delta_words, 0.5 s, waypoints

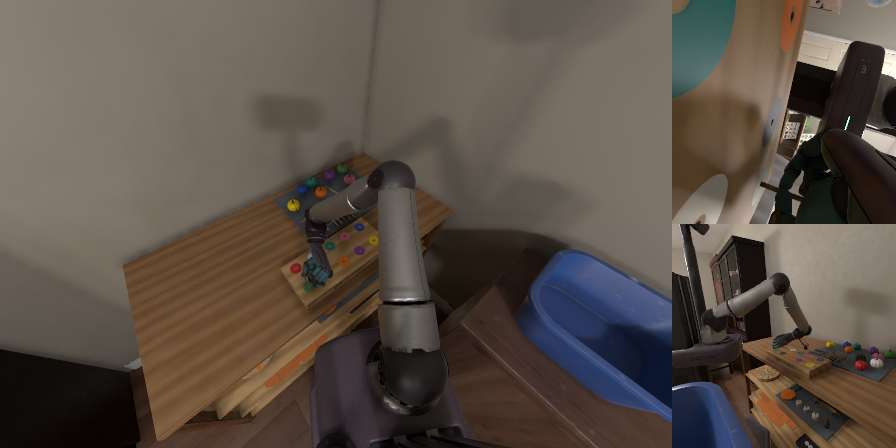R -92 691 315, -56 47 -68, 78 2 -63, 0, tips 18 38 106, 19 53 108, 7 44 68, -10 41 60, -22 41 54. Base. Head -8 50. Camera 759, 0 77 64, 100 0 0

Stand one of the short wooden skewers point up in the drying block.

R right 1 down 14 tipaway 4 tipright 3t500503499i500498499m500500500r500500500l500500500 B500500500
